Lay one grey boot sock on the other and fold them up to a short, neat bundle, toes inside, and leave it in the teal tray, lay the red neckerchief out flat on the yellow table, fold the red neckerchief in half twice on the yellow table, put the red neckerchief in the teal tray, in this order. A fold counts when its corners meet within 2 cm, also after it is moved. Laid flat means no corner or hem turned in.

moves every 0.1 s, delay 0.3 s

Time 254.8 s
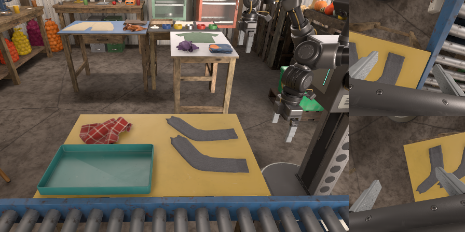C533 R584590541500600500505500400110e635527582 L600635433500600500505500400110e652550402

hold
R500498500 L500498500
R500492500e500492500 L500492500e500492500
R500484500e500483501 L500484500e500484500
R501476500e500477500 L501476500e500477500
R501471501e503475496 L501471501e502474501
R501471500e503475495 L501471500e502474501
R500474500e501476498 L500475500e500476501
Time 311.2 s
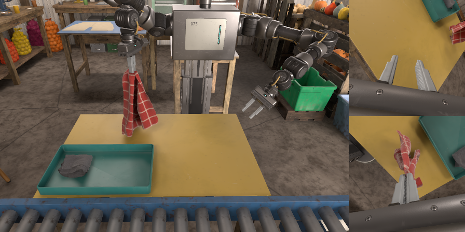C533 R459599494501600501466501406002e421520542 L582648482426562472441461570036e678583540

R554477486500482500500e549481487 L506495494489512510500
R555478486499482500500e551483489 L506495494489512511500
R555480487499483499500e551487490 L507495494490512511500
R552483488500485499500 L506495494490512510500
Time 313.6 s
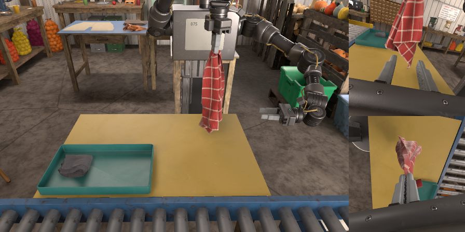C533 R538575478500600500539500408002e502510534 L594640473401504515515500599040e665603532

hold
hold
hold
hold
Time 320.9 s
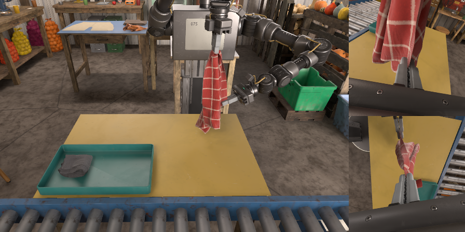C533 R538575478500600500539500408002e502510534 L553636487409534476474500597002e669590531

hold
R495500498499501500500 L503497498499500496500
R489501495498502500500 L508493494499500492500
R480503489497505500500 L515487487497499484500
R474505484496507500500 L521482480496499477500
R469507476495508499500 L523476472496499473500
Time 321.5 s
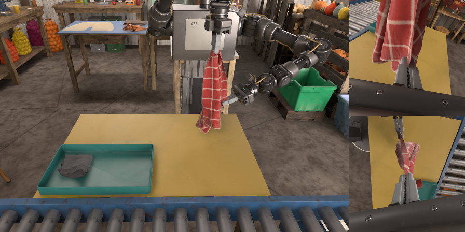C533 R537575477500600500539500408002e500510533 L554636487410536475474501597002e669587531

R468509471493508499500 L523473466496499472500
R470512465492508499500 L520472460496498472500
R472513462491508499500 L518471456495498472500
R475513460491508499500 L515470453495499473500e452443483
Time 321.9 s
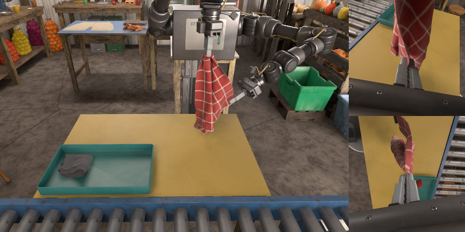C533 R527577470500600494530494405002e491511529 L562628478425560472475513596002e666567527

R476514459490508499500 L513469452496499474500e444446484
R479515458490507498500 L510469451496499476500
R481516457489507498500e488522482 L508469451496498476500
R483516458489506498500e491526481 L506471451496499477500
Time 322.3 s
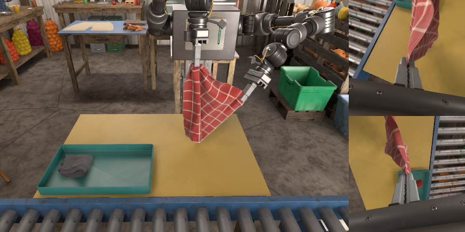C533 R517582455500599483519483403002e485516524 L569617461450580467481527594002e649546521

R485517458490506498500e494528482 L505471451496499478500
R486516459490506498500e498529483 L503472451496499480500
R489515461490505498500e500526485 L501472454496499481500
R492512469492504498500 L499478464497500485500
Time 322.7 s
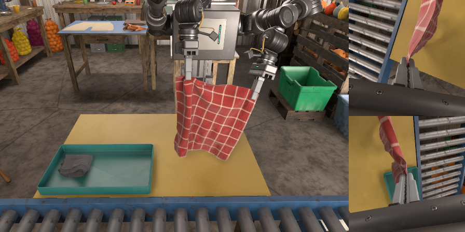C533 R509588439501595470510470405002e482526517 L572606442478590463489536593002e623534517

R495508479494503499500 L498485476497500490500
R498503490 L499492487498500495500e469514497
hold
hold
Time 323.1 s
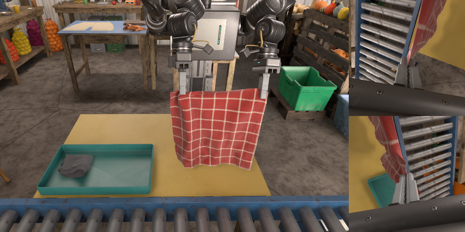C533 R505594425501591460503460409002e482534512 L573596427498591459497541591002e595535515

hold
R499500500
hold
L499500500
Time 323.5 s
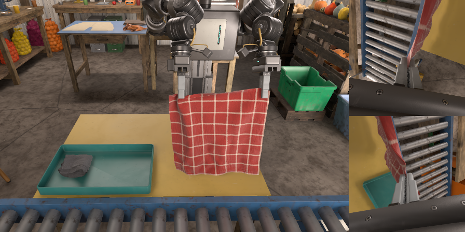C533 R505595423501591458502458409002e482535512 L573595424501591458498542591002e592537514

R499500500 L499500501
hold
hold
hold
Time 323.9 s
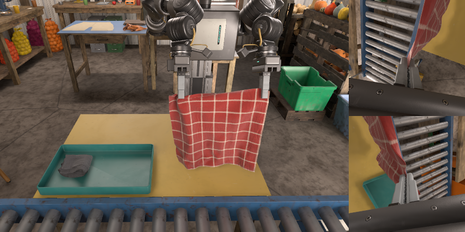C533 R505595423501591458502458409002e482535512 L573595424501591458498542591002e592537514

hold
hold
hold
hold
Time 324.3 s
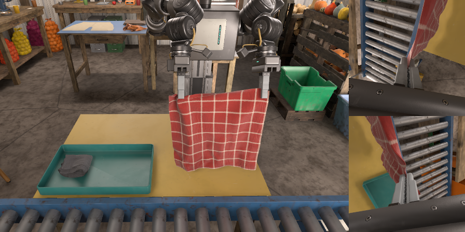C533 R504595423501591458502458409002e482535512 L573595425501591458498542591002e592537514

hold
hold
hold
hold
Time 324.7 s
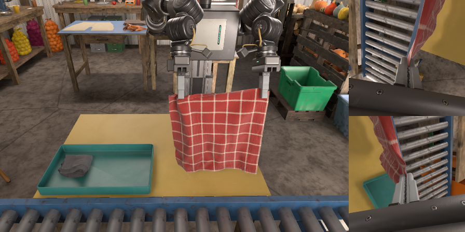C533 R505595423501591458502458409002e482535512 L573595425501591458498542591002e592537514

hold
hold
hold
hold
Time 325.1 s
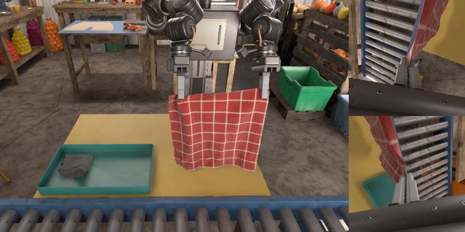C533 R505595423501591458502458409002e482535512 L573595425501591458498542591002e592537514

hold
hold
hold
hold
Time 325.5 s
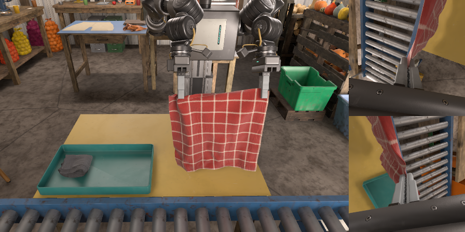C533 R505595423501591458502458409002e482535512 L573595425501591458498542591002e592537514

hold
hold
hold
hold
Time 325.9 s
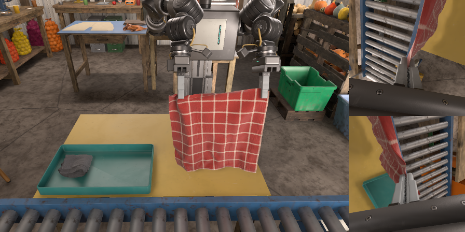C533 R505595423501591458502458409002e482535512 L573595425501591458498542591002e592537514

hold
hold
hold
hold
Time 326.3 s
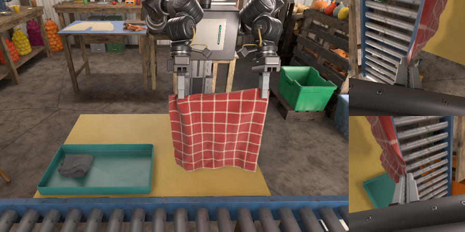C533 R505595423501591458502458409002e482535512 L573595425501591458498542591002e592537514

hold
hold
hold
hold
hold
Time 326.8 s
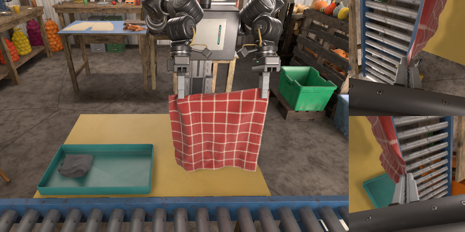C533 R505595423501591458502458409002e482535512 L573595425501591458498542591002e592537514

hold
R500505507501500500500 L500505507501500500500
R500512516502500500500 L500512515502500500500
R500521530504500500500 L501521530504500500500
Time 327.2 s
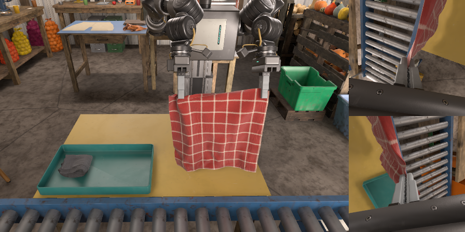C533 R505595423501591458502458409002e482535512 L573595425501591458498542591002e592537514

R501526543506500499500 L500526543505500500500
R500528552507500499500 L500527553506501500500
R499527557507500500500 L499527557507501500500
R498529557507500500500 L499529557507500500500
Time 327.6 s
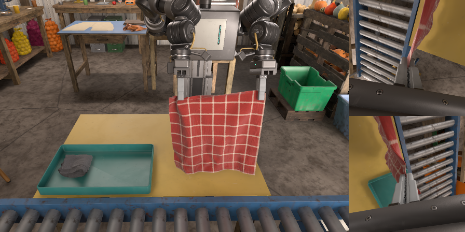C533 R505602433501592462502462408002e472533513 L573602434501592462498538592002e603534515

R499532555507500500500 L499532555507500500500
R499536552507500500500 L499536552507500500500
R499539549506500500500 L499539550507500500500
R499541547506500500500 L499541547506500500500
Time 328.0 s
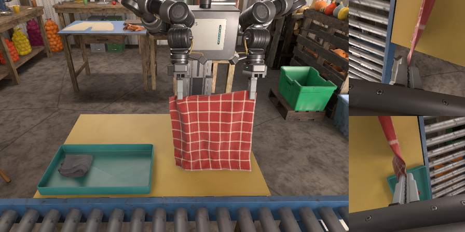C533 R504613454501595469502469405002e458533514 L572613456501595469498531595002e617533516

R499542546505500500500e489517495 L500543546506500500500
R499544545505500500500e493519494 L499544544505500501500
R499545544505500500500 L499545543505500501500
R499546543506500500500 L499546543505500500500
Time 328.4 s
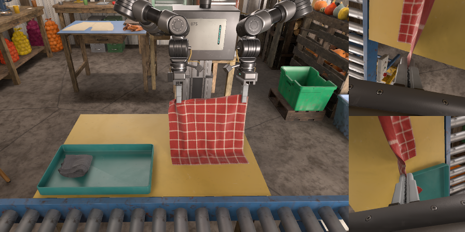C533 R504629473501597476502476403002e452539513 L572629474501597476498524597002e623539514

R499545541505500500500 L499545542505500500500
R499545541505500500500 L499545542505500500500
R499544542505500500500 L499545542506500500500e495531491
R499543543505500500500 L500545543506500500500e492531492
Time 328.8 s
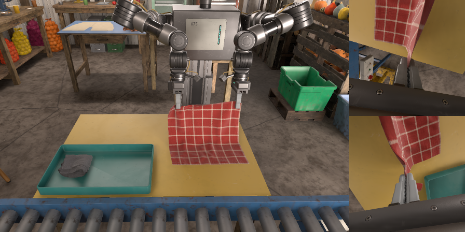C533 R504646490501598483502483402002e450549510 L572646491501598482498518598002e624550511

R499542543505500500500 L500544543505500500500
R499542543505500500500 L500543543505500500500
R499540541506500500500e512534494 L499539541505501500500
R499535535505500501500e509531496 L499531535505500500500
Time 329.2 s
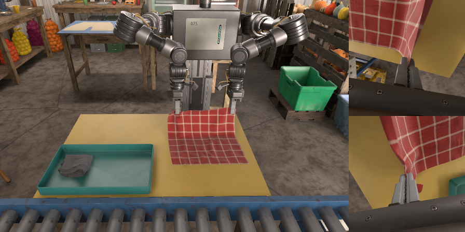C533 R503663506501599489502489401002e452562506 L571664508501599489497511599002e621562507

R500528528504500500500e507526497 L500523528504500500500
R500524524503500500500 L500518523503500501500
R499522521503500500500 L499515521503500501500
R499519518503500500500 L500512518503500500500
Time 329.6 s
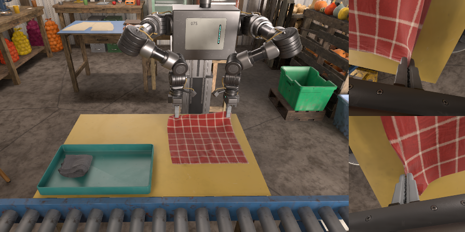C533 R503677520500600495502495400002e455574505 L571677522501600495498505600002e618575506

R500516514503500500510 L500509515503500500510
R500510511502500500508 L500506511
R500504509501500500526 L500505507501500500519
R500499509 L500505507
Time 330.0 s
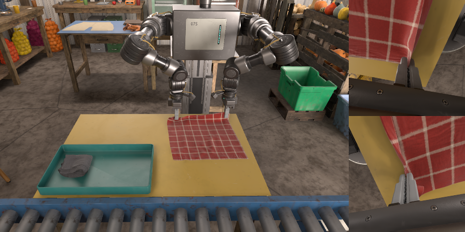C533 R503685527501600499502499400002e457582505 L571682529500600499498501600006e617581506

R500496510500500500520 L500505509
R499490511 L499503512
R499485511 L499502513
R500489512 L500501514
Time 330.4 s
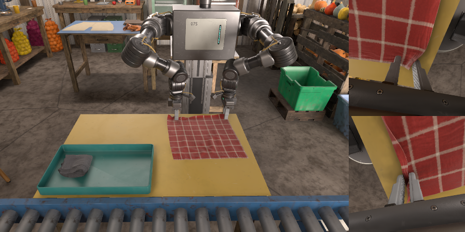C533 R503686531501600500502500400026e458584505 L571684532500600500498500600025e616583506

R500498513 L500499513
R500508510 L500494509
R500513504 L500489505
R500506501 L500488502
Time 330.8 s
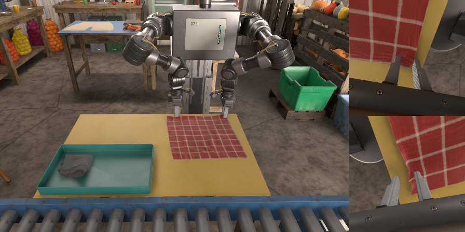C533 R503682535501600500502500400031e460582504 L571685537500600500498500600025e614585506

R499492500 L500490501
R499475499 L499486499
R497465497e499463498 L499479498500500500508e497476500
R489464491 L495474490
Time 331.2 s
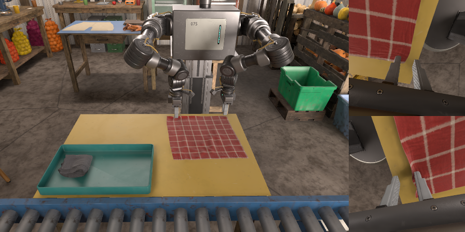C533 R502684537501600500502500400031e460584504 L571681538500600500498500600025e613582506

R480470486500500500505 L491474485500500500505
R479480485 L490479483
R484490488 L492487488
R492496494 L497494494
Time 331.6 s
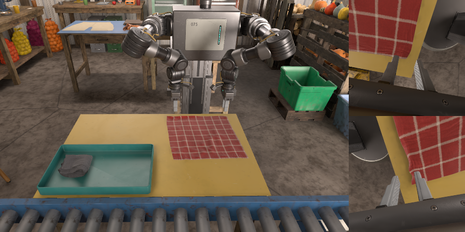C533 R499671534501600500502500400031e455570505 L569672535500600500498500600035e612572506

hold
L501500499
hold
hold
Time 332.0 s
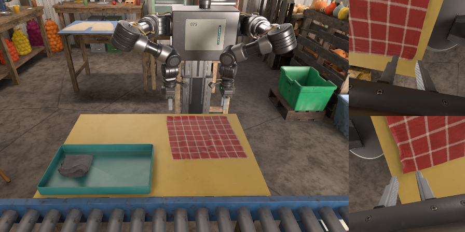C533 R494668530501600500502500400036e448567507 L567668532500600500498500600035e612568506

hold
hold
hold
hold
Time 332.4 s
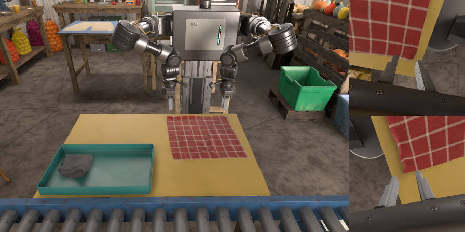C533 R494668530501600500502500400036e448567507 L567668532500600500498500600035e612568506

hold
R501500500
L501500500
hold
hold
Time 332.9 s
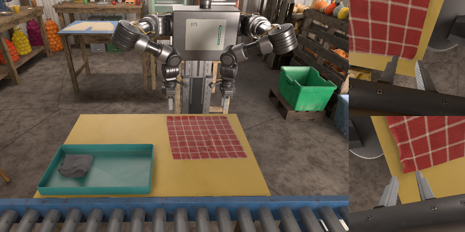C533 R494668530501600500502500400036e448567507 L567668532500600500498500600035e612568506

hold
hold
R506503497500500500488 L500503500500500500488
R514509493500500500465 L501509498500500500465
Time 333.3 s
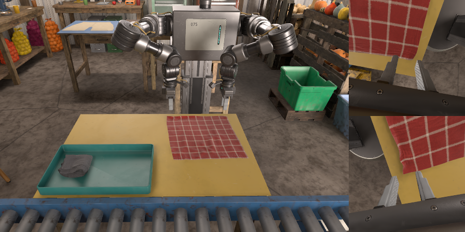C533 R495668530501600500502500400036e448567507 L567668532500600500498500600035e613568506

R525520490500499501500 L502520497
R531530489 L502530496
R529535494 L501535496
R522533501e524530496 L501533498
R512525509e518522498 L500525500
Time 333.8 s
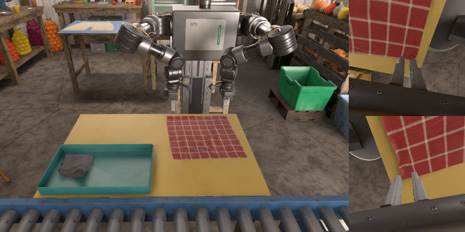C533 R501673528500600500503500400006e457573504 L568673531500600500498500600000e613575506

R505516513 L499517501
R501509515 L500510501
R500503514 L500506500
R500494509
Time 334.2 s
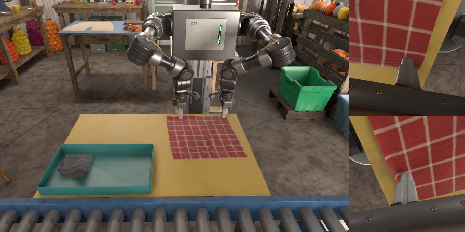C533 R509685528500600500503500400000e465583503 L568685530500600500498500600000e614584506

R499486502
R498477487
R496474472
R495477458
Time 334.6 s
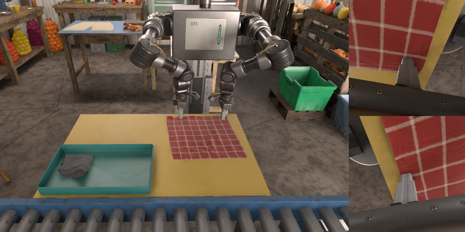C533 R509685533500600500503500400000e466583503 L568687530500600500498500600000e614585506

R495484450
R495489445e484481503
R496492443
R498495443
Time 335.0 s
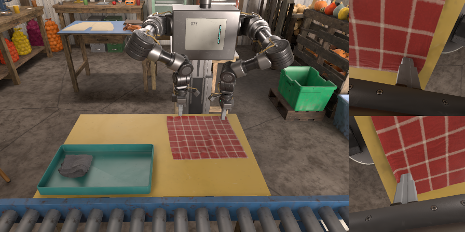C533 R507676522500600500503500400000e459573504 L568687530500600500498500600000e614585506

R498499444
R500500444
R501503444
R502505444
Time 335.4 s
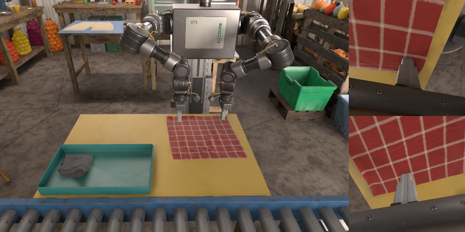C533 R506674500500600500503500400000e457569504 L568687530500600500498500600000e614585506

R501507444
R501509444
R501512447
R501515456
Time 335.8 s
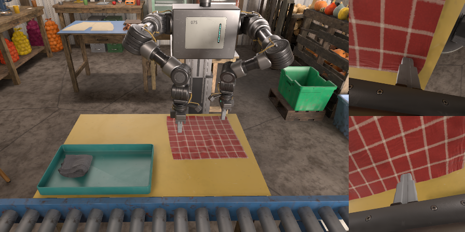C533 R506675478500600501503501400000e464571503 L568687530500600500498500600000e614585506

R500518468e527527500
R499519482e517525501
R498518493
R499515497
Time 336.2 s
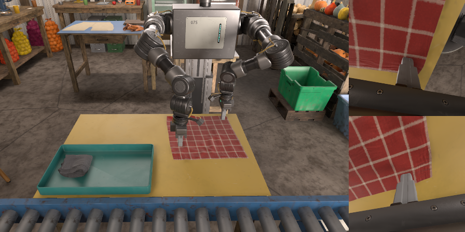C533 R507679459500600501503501400000e477579503 L568687530500600500498500600000e614585506

R499513499
R498509498 L501503501
R497504497 L502503502
R496503495e501507502 L503503503
